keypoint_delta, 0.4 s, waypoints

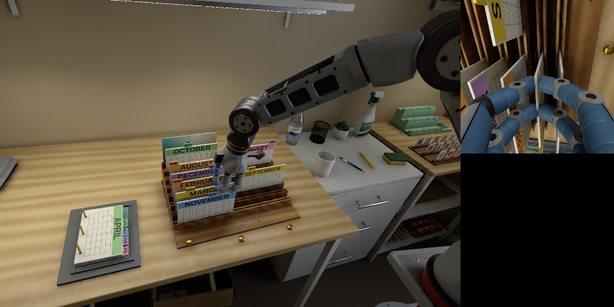R 33 529 574, -15 98 11, 33 15 -93, 0, tips 19 -6 146, 18 6 145, -18 7 146, -18 -6 146. Base. Camera 1458, 6 58 81, 100 -10 0

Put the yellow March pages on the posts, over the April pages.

R497459501501501498500501498t500528481i500461471m500461470r500539470 B500500500
